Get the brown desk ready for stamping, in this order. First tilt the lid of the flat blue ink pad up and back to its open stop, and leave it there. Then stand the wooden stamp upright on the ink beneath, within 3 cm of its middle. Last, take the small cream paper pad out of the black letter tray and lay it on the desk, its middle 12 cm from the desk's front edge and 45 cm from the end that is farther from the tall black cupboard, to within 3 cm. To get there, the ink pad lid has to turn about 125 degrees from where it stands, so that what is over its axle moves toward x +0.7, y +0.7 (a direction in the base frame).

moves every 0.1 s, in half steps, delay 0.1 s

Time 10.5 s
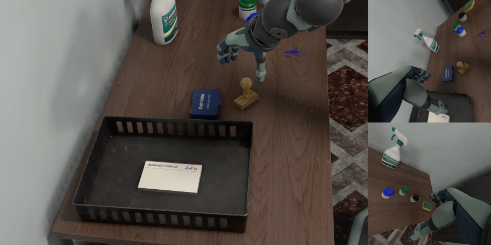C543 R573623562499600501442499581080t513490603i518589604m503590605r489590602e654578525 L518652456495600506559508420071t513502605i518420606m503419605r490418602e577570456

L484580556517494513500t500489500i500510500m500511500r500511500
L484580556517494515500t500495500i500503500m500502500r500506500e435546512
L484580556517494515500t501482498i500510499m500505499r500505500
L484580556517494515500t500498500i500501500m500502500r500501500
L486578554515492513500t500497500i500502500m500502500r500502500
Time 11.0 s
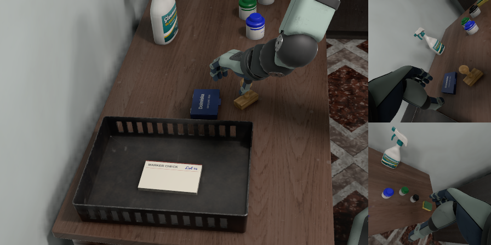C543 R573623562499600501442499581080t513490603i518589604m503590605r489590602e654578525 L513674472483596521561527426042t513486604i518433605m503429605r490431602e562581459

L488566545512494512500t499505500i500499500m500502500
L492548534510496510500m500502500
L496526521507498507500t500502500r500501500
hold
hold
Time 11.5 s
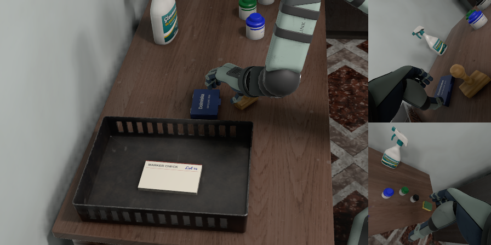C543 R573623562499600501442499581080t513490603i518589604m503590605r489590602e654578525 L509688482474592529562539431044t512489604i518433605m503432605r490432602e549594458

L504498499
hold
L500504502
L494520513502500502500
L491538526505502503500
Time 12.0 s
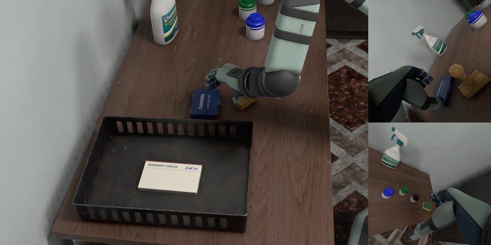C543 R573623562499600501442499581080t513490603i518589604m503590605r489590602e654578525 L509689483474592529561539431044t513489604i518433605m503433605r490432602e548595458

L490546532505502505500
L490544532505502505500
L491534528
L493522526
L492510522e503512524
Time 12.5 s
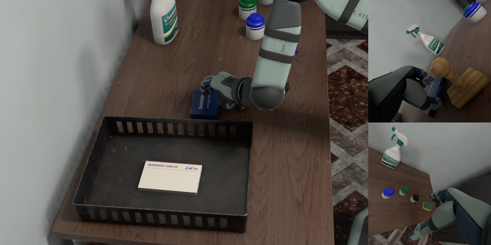C543 R573623562499600501442499581080t513490603i518589604m503590605r489590602e654578525 L506700491472590533559543432044t513489604i518433605m503433605r490432602e542606459

L489500516e506506519
L491492508
L494484501
L494476499
L490470500
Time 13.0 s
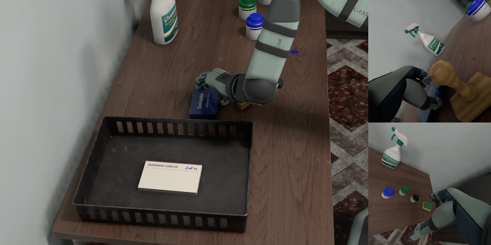C543 R573623562499600501442499581080t513490603i518589604m503590605r489590602e654578525 L503699494471590533559543432044t513489604i518433605m503433605r490432602e543606463

L482466503
L472462503
L462462505
L456468506
L450476505
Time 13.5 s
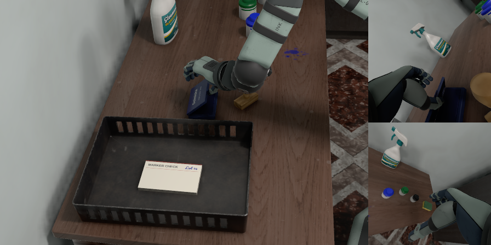C543 R573623562499600501442499581080t513490603i518589604m503590605r489590602e654578525 L495690495471590532559543432044t513489604i518433605m503433605r490432602e547600463

L448486506
L452496505
L458502506
L466508504
L474510503
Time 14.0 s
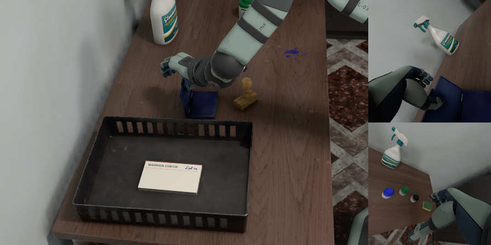C543 R573623562499600501442499581080t513490603i518589604m503590605r489590602e654578525 L481688497471590532560543432044t513489604i518433605m503433605r490432602e545602462

L484508501
L492506500
L498502500
hold
L502498500
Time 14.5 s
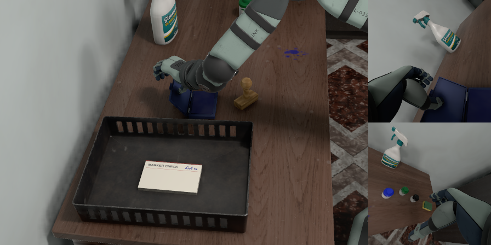C543 R573623562499600501442499581080t513490603i518589604m503590605r489590602e654578525 L477691497471590532560543432044t513489604i518433605m503433605r490432602e543606461

hold
L504494499t499501500i500499500m500498500r500498500
L514476499
R504500499 L526454499498502498500m500499500
L543436500493502493500t500501500i500499500
L558434497485504487500
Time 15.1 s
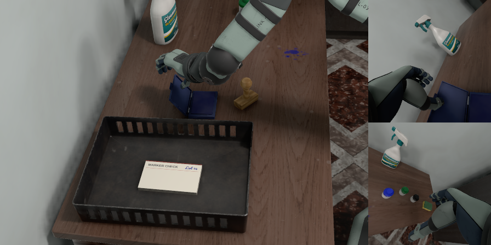C543 R573623562500600501442499581080t513490603i518589604m503590605r489590602e654578525 L481685497473591531560542431046t512490604i518432605m503431605r490430602e546601462

L576456494479504484500
L592482491478504482500
L598496492478504482500
L600500491478504482500
L600500491479504484500
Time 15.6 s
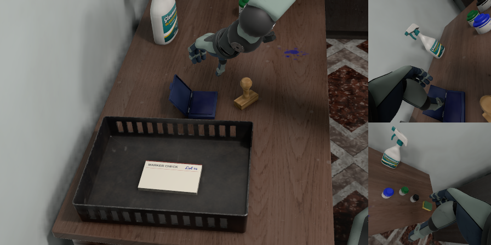C543 R573623562499600500442499581080t513490603i518589604m503590605r489590602e654578525 L504678494488598514562518423047t512490604i518431605m503431605r490430602e562585468

L592500493481504483500
L572500494485502487500
L550500495490502492500
L526498497495502495500e517500515
Le504504511
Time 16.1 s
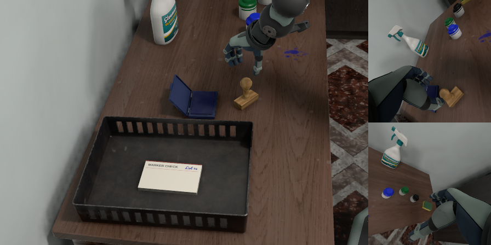C543 R573623562499600501442499581080t513490603i518589604m503590605r489590602e654578525 L523678492499600501561501421047t512490604i518431605m503431605r490430602e577579475

hold
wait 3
L504498499
L504496499
hold
hold
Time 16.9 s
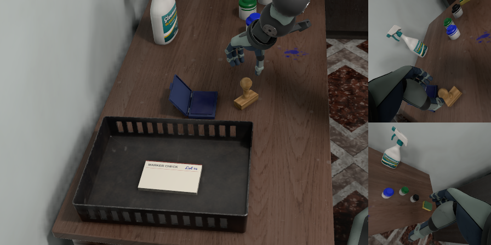C543 R573623562499600501442499581080t513490603i518589604m503590605r489590602e654578525 L524678492500600500561500421047t512490604i518431605m503431605r490430602e578579476

L502502500
L501524496
L499548494498500502500
L499568494
L502578498
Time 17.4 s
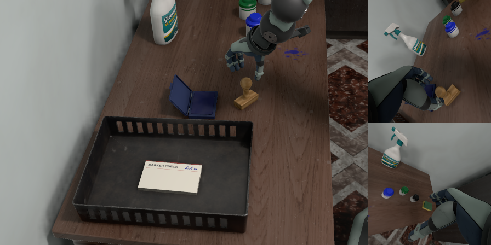C543 R573623562499600501442499581080t513490603i518589604m503590605r489590602e654578525 L523683491500600500561500421047t512490604i518431605m503431605r490430602e574582477

L504570499
L504554499t500498500i500502500m500501500r500502500
L504536497t500494500i500505500m500505500r500505500
L504524497t500491500i500509500m500508500r500509500
L502512500t500489500i500511500m500511500r500511500
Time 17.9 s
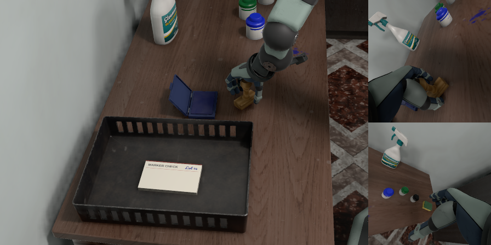C543 R573623562499600501442499581080t513490603i518589604m503590605r489590602e654578525 L523700491500600499561500420044t512489604i518433605m503433605r490432602e563593480

Lt500489500i500511500m500511500r500511500
Lt500490500i500512500m500512500r500511500
Lt500500499i500503500m500501500r500505500
Lt501493498i500502499m500499499r500502499
Lt501486496i500503498m500499498r500501499
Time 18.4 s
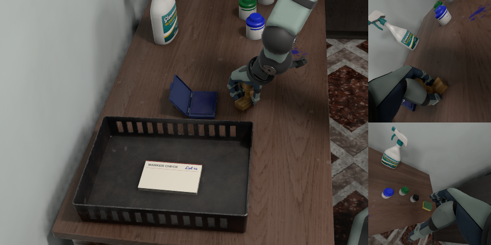C543 R573623562499600501442499581080t513490603i518589604m503590605r489590602e654578525 L523702491499600500561500420025t513482605i518445606m503445606r489445603e562594480

L502494500500498500500t501484496i500505498m500501499
L502476500500490500500t500484496i499508498m500504499
L500456500500478500500t500486497i499509498m500505499
L484444501500464500500
L462442503500452500500
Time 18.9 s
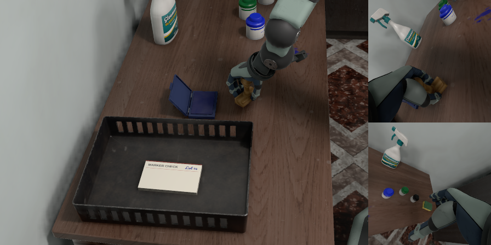C543 R573623562500600501442499581080t513490603i518589604m503590605r489590602e654578525 L523697491500600499567500426024t513479604i517443605m503443605r489444602e567590481

L436460504500446500500t499486496e541502531
L419480503500444500500e514522532
L417492502500446500500e497530527
L425498502500450502500
L449508500500466502500
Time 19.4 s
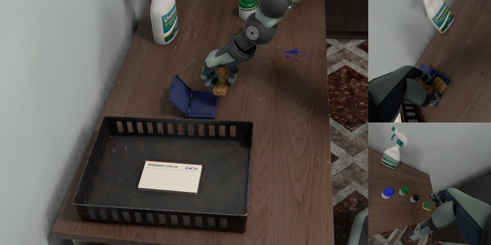C543 R573623562499600501442499581080t513490603i518589604m503590605r489590602e654578525 L505689492501600499594499466024t513479604i517443605m503444605r489444602e575591488

L473516499500484502500
L492512500500494502500
hold
hold
hold
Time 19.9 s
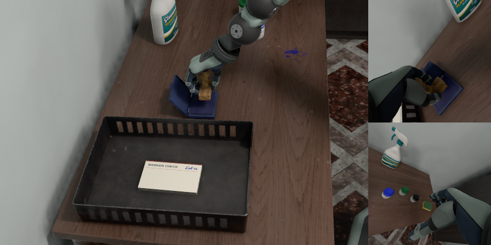C543 R573623562499600501442499581080t513490603i518589604m503590605r489590602e654577525 L497691492500600499598500482024t513479604i517443605m503444605r489444602e572595490

L502514498
L501530496
L504532497
L504522499t499489497i500506498m500503499
L504512499t500496500i500502500m500501500r500501500
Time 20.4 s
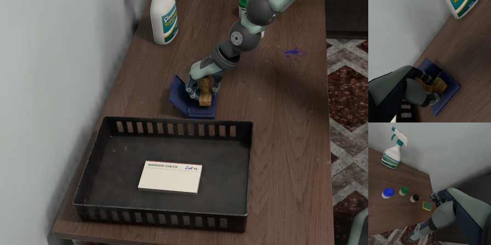C543 R573623562499600501442499581080t513490603i518589604m503590605r489590602e654578525 L497696492500600499598500482024t513479604i517443605m503444605r489444602e570599491

L502506500500500500500t500501500i500499500m500499500r500499500
hold
Li500499500m500499500r500498500
Lt500501500i500499500m500498500
Lt500503500i500497500m500497500r500497500
Lt500507500i500493500m500493500r500492500
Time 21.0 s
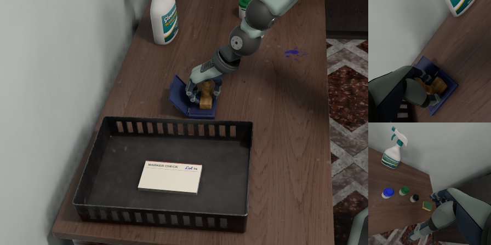C543 R573623562499600501442499581080t513490603i518589604m503590605r489590602e654578525 L497699492500600499598500482027t513481605i517442606m503442605r489443603e569600491

Lt500509500i500490500m500491500r500490500
Lt500507500m500492500r500491500
hold
L504492499t500501500
L504476499
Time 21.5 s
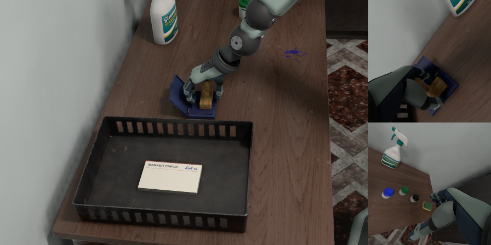C543 R573623562499600501442499581080t513490603i518589604m503590605r489590602e654578525 L497699491500600499598500482046t513490605i517432606m503432605r489432603e569600491

L502452500t500501500i500499500m500498500r500498500
L502424500t500505500i500495500m500495500r500495500
L501406496t500508500i500492500m500492500r500491500
L498406488500498500500t500510500i500489500m500490500r501489499
L493426475500488500500t500511500i500489500m500489500r501489499
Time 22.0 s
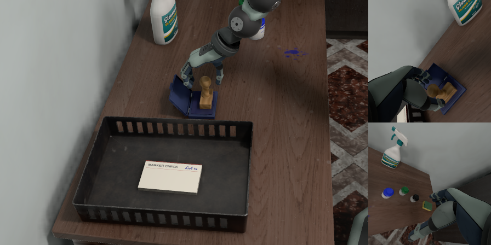C543 R573623562499600501442499581080t513490603i518589604m503590605r489590602e654577525 L497684491500600500598500482055t513494605i517427606m503427605r489427603e574590487

L486460450502466502500t500511499i500489499m500488500r500489500e509490496
L479490431503446504500t500510499i500492499m500490500r500493500
L475504423501438504500i500495499r500494500
L475508421501436504500
L476510419503436504500
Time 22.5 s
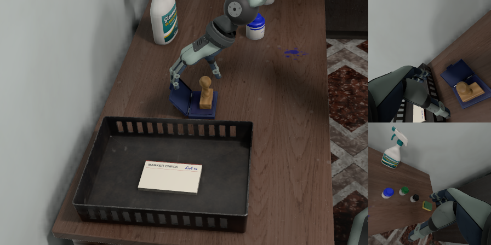C543 R573623562499600501442499581080t513490603i518589604m503590605r489590602e654578525 L493675477498600500598502517081t512510603i517412605m503411605r490412602e576587485

L476510419503438504500
L476510419501438504500
L477510421501438504500
L477508421501438504500
L477508421501438504500
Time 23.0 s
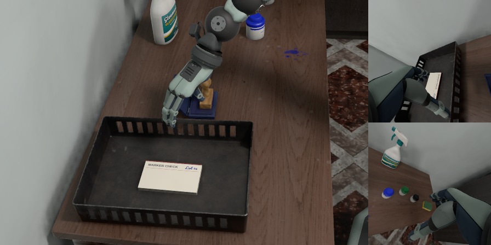C543 R573623562499600501442499581080t513490603i518589604m503590605r489590602e654577525 L486678455495600501571503570081t513511603i517411604m503411605r490410602e566592482

L476510419503438506500
L478510425503440506500
L484506436501450504500
L489502455500466502500
L496500478500484500500
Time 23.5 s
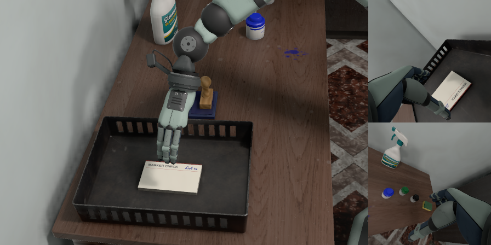C543 R573623562499600501442499581080t513490603i518589604m503590605r489590602e654577525 L479681435492600499523503597081t513511603i517411604m503411605r490410602e552599473

hold
hold
L504498499500500502500
hold
L502498500500500500500
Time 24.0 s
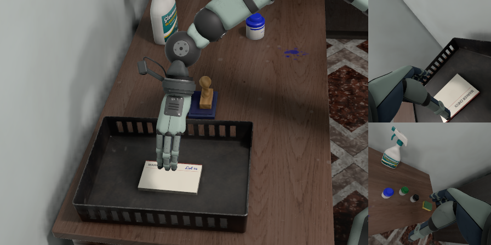C543 R573623562499600500442499581080t513490603i518589604m503590605r489590602e654577525 L478681433492600498516503599081t513511603i517411604m503411605r490410602e550601472

hold
hold
L500518502
L496542503
L494562503
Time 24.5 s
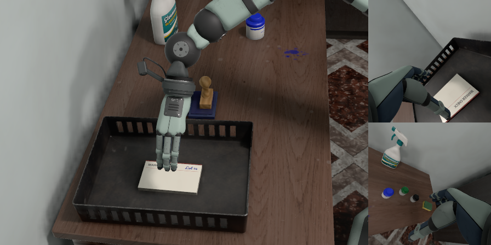C543 R573623562499600501442499581080t513490603i518589604m503590605r489590602e654577525 L478683433492600498516503599081t513511603i517411604m503411605r490410602e550602472

L494572503
L498566502
L500550500e489542506
L504532499500500502500
L504520499t500496501i500504501m500501500r500502500
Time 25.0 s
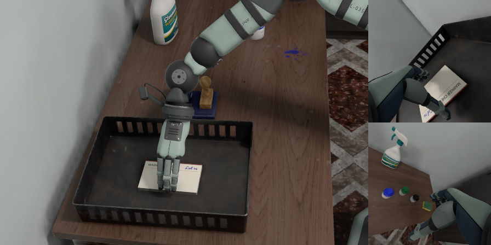C543 R573623562499600501442499581080t513490603i518589604m503590605r489590602e654577525 L476700434492600498516503599081t513511603i517411604m503411605r490410602e545613472

L504512499t500493502i500508501m500505500r500505500
L502506500t500490502i500511501m500508500r500508500
Lt500489501i500501500m500511500r500510500
Lt500501500m500512500r500511500
Li500499501m500504501r499500500
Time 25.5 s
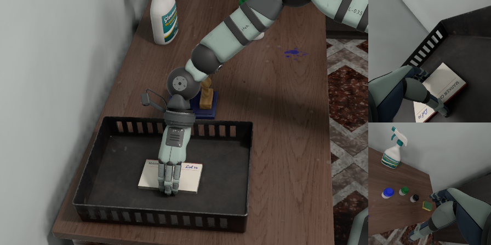C543 R573623562499600501442499581080t513490603i518589604m503590605r489590602e654577525 L476703434491600498516503599078t512507603i517417605m503417605r490417602e544616472

Lt500493503i500508501m501501500r500501500
Lt499480504i500513501m501501500r500501500
Lt500474503i500515500m501503500r500503500
Lt500476503i500511500m500504500r500504500
Lt500475502i500513500m500507500
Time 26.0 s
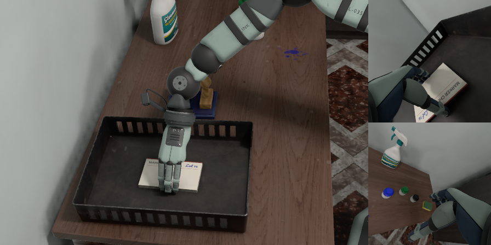C543 R573623562499600500442499581080t513490603i518589604m503590605r489590602e654577525 L476703434491600498516503599075t512506604i518420605m504419605r489419602e544616472

L504498497
L504488497t500476502r500504501
L504470497i500514501
L502440500
L505416503
L512400510
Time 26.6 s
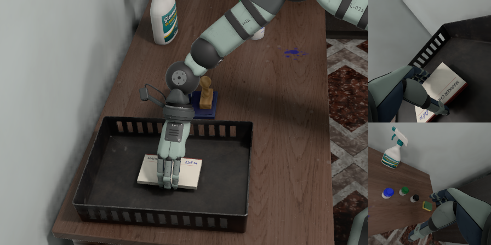C543 R573623562500600501442499581080t513490603i518589604m503590605r489590602e654577525 L476697434491600498516503599074t513506605i518420605m503419605r489419602e546611472

L524398520500504500500
L546422540500524500500
L566452559500544500500
L579478571500554500500
L584496576500558498500e588464544
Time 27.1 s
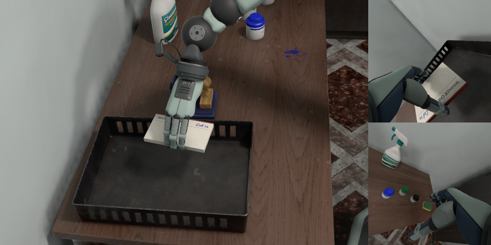C543 R573623562500600501442499581080t513490603i518589604m503590605r489590602e654577525 L485676442491600500533503594074t513506605i518420605m503419605r489419602e561593478

L586504575500558498500
L584506576500558500500
L584506576502558500500e573470510
L585506573502558498500t500478502r501503500e560460484
L585504573502558498500e544454465
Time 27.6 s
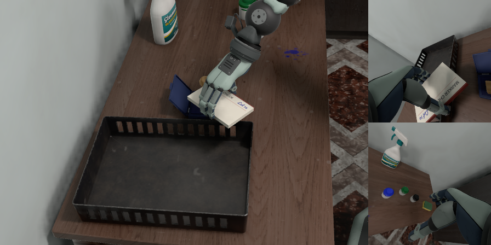C543 R573623562499600500442499581080t513490603i518589604m503590605r489590602e654578525 L507677463492600504578504563074t513506605i518420605m503419605r489419602e584584486

L583504574502558500500e538460464
L583504574502558500500e530466466
L583508574500558500500e520474466
L581520572500560500500e504486479
L576536567502556500500e491504504
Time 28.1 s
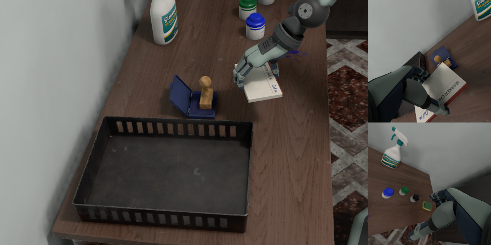C543 R573623562499600501442499581080t513490603i518589604m503590605r489590602e654578525 L530679483496600508599503512074t513506605i518420605m503419605r490419602e594574477

L559562552502534498500e468532537
L541584535500514498500e452558560
L522578518e449562554
L509558506e463552540
L506528499
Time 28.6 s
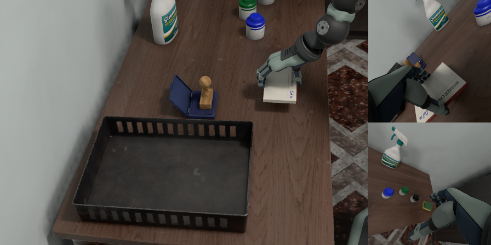C543 R573623562499600500442499581080t513490603i518589604m503590605r489590602e654578525 L543695495499600508599503484074t513506605i518420605m503419605r490419602e587583486

L504506497
hold
Lt499479502i499515500r500504500
hold
hold
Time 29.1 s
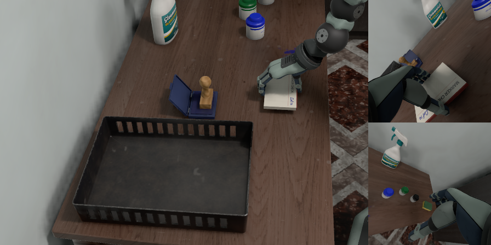C543 R573623562499600501442499581080t513490603i518589604m503590605r489590602e654578525 L543699495499600509599503484074t513506605i518420605m503419605r490419602e585586489

hold
L502498498
hold
L500500500
hold
L502498500
L502504498
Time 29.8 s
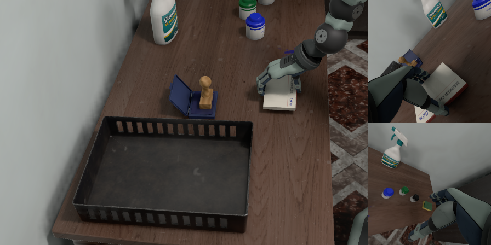C543 R573623562499600501442499581080t513490603i518589604m503590605r489590602e654578525 L543699495499600509599503484074t512506604i517421605m503420605r490420602e584586489

L501514496
L501520496500500502500
L502518498t501479503i500515501m500505500r500504501
L502512500t500490502i500507501m500503500r500502500
L502506500t500499500i500499500m500500501r500500499
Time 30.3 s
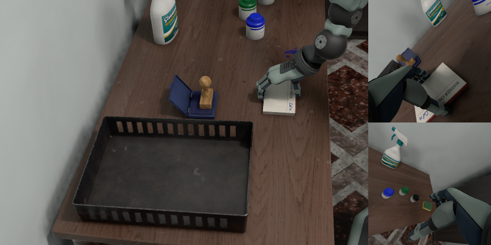C543 R573623562499600501442499581080t513490603i518589604m503590605r489590602e654578525 L542703495498600509599503484074t512506604i517421605m503420605r490420602e583590492

L502504500t500499500m500499500r500499500
Lt499500500i500499500m500498500r500499500
Lt499500500i500499500r500498500
Lt500501500i500499500m500497500r500498500
Lt500502500i500495500m500493501r500495500
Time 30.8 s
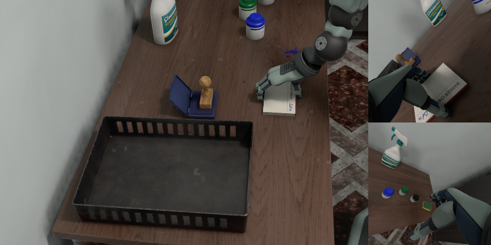C543 R573623562499600501442499581080t513490603i518589604m503590605r489590602e654578525 L542704495497600509599504484078t512509604i518419605m503419605r489418602e583591493

Lt501502499i500492499m500489500r500495500
Lm500488500r500495500
Lm500489500r500496500
L502500500m500493500r500497500
L502498500m500497500
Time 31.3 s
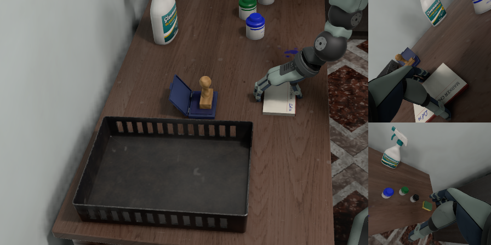C543 R573623562499600500442499581080t513490603i518589604m503590605r489590602e654578525 L542704495497600509599504484081t513512602i518411604m503406605r489411602e583592493

L502496500m500502500
L502484500m500505500
L504470499m500505500
L502448500
L498422502
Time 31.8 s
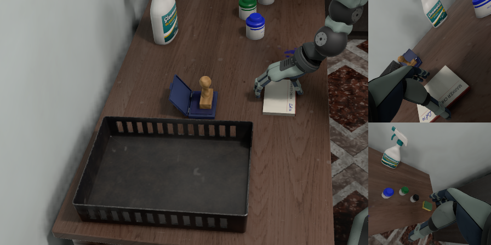C543 R573623562499600500442499581080t513490603i518589604m503590605r489590602e654578525 L542700495498600509599503484081t513511603i518411604m503409605r489410602e584588490

L495406505
L492404510
L490418510t500499501
L492440510
L495466505
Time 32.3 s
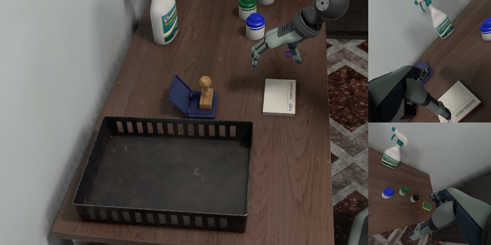C543 R573623562499600501442499581080t513490603i518589604m503590605r489590602e654578525 L540677497498600509599504484081t513511603i518411604m503410605r489410602e593571471

L498486502
hold
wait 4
L504500497
hold
L504498499
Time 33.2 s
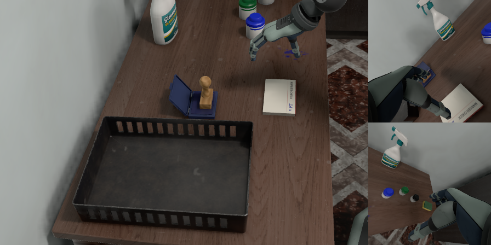C543 R573623562499600501442499581080t513490603i518589604m503590605r489590602e654578525 L540675497498600509599504484081t513510603i518411604m503410605r489410602e595569468

hold
hold
hold
hold
hold
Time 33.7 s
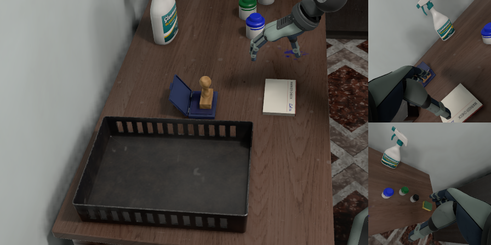C543 R573623562499600501442499581080t513490603i518589604m503590605r489590602e654578525 L540675497498600509599504484081t513510603i518411604m503410605r489410602e595569468

hold
hold
hold
hold
hold
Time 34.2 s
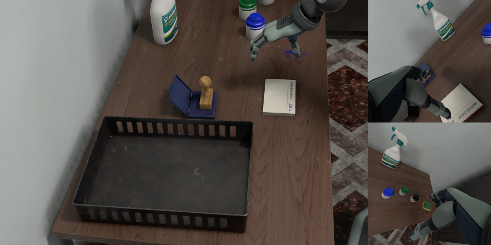C543 R573623562499600501442499581080t513490603i518589604m503590605r489590602e654578525 L540675497498600509599504484081t513510603i518411604m503410605r489410602e595569468

done
